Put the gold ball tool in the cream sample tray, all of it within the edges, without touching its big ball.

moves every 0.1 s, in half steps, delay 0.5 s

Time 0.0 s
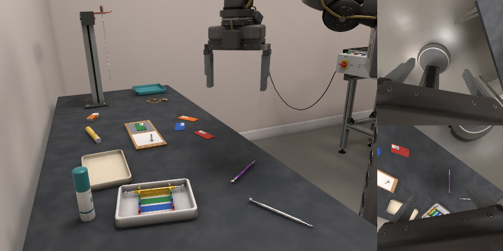C519 R529536417500600500590500457110e537438473 L635512381500600500410500543110e698418379

hold
R500504500 L500504500
R500514500e500514500 L500514500e500514500
R500530500e500530500 L500530500e500530500
R500544500e500544500 L500546500e500544500
R500554500e496550498 L500554500e498550497
R500554500e496550498 L500554500e498550497
R500548500e499546498 L502548499e499546498
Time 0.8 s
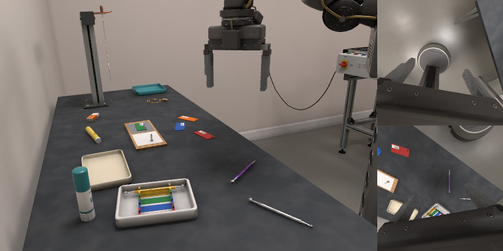C519 R529536417500600500590500457110e537439473 L635513381500600500410500543110e698419378

R502542499e500544500 L502542499e500544500
R503542500e500544500 L503542500e501544502
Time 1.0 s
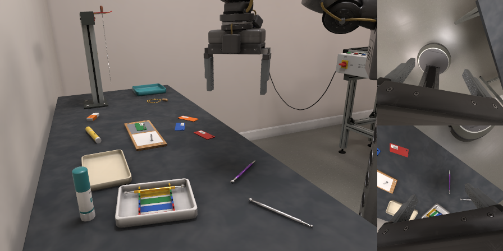C519 R529540417500600500590500457110e537444473 L635516381500600500410500543110e698424378

R501544502e500546500 L501544502e500546500
R500546500e500544500 L500546500e500546500
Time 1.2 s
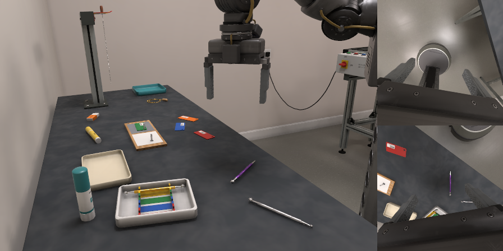C519 R529546417500600500590500457110e537449473 L635522381500600500410500543110e698429378

R500542500e500544500 L500544500e500544500
R500542500e500544500 L500544500e500544500
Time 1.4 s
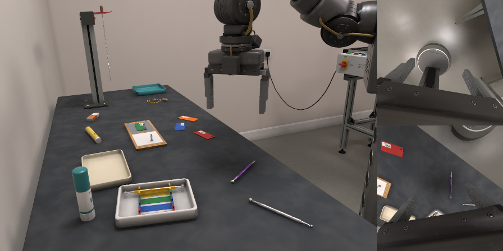C519 R529551417500600500590500457110e537453473 L635527381500600500410500543110e698433378

R500540500e501542502 L500540500e501542502
R500532500e504538502 L500532500e504540505
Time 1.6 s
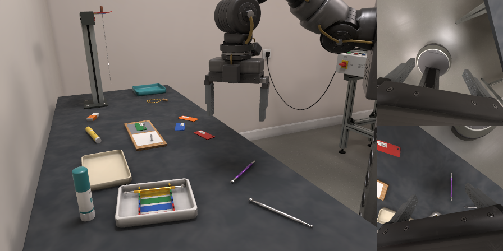C519 R530555417500600500590500457110e537458473 L636531381500600500410500543110e698438378

R500518500e505524504 L500518500e506526505
hold
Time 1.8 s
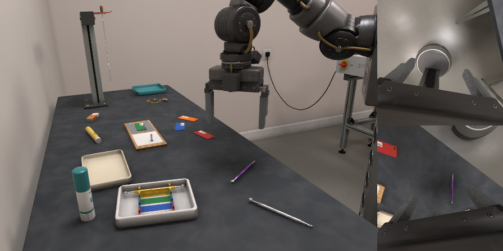C519 R529560417500600500590500457110e537462473 L635536381500600500410500543110e698442378

hold
hold
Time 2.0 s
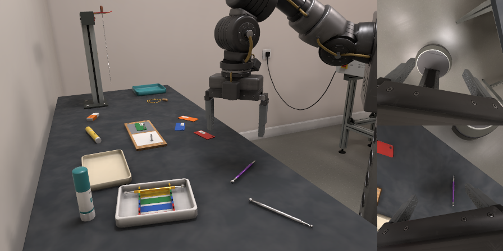C519 R529564417500600500590500457110e537467473 L635540381500600500410500543110e698447378

hold
L500500500
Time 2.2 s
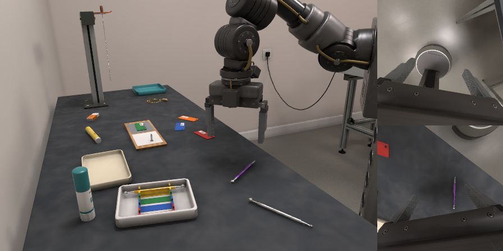C519 R529567417500600500590500457110e537470473 L635543381500600500410500543110e698450379

R499500498500496500489
R490500490502482503500
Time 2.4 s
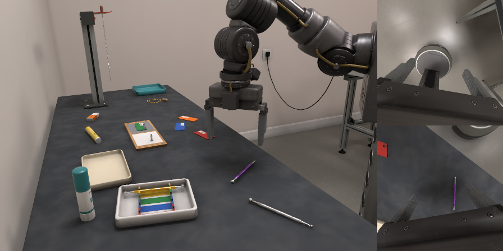C519 R529567417500600500590500457110e538470473 L635543381500600500409500543110e698450379

R477500482505466504478e501500467
R465498471509450506500e496510456
